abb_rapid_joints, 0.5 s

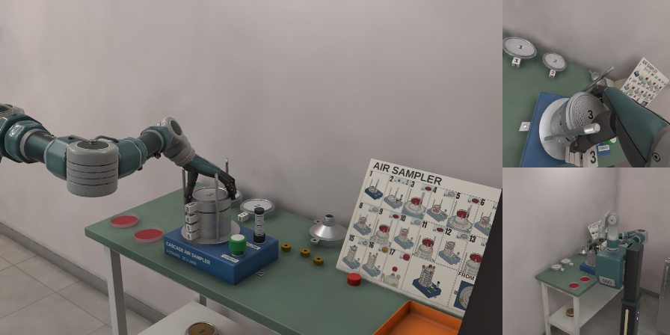R joints 95 101 -101 120 -127 65 -119, 418 -465 162, 0 -1 -100, 84 -54 0, 96, tips 15 -2 125, 21 117 116, 4 117 119, -13 113 118, -28 111 97. Torso joints 655. Base. Camera -683 -1332 772, 78 51 -35, 55 -84 -1
MoveAbsJ [95.4,101.1,-101.5,120.4,-126.6,64.6,-119.1], vmax, fine, tool0;
g_MoveTo 96.0;
Set_thumb [14.9,-2.0,125.3];
Set_index [21.0,116.8,116.3];
Set_middle [4.1,116.7,119.1];
Set_ring [-12.5,112.7,117.6];
Set_little [-28.1,111.3,96.9];
Set_torso [655.3];
Set_base [0.0,0.0,0.0];

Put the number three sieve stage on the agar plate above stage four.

MoveAbsJ [98.5,101.1,-105.4,120.4,-127.8,64.5,-118.2], vmax, fine, tool0;
Set_thumb [15.0,-4.6,124.1];
Set_index [21.2,119.0,114.6];
Set_middle [3.9,118.7,117.5];
Set_ring [-12.6,115.0,116.0];
Set_little [-28.1,113.8,95.4];
Set_base [0.0,0.1,0.0];
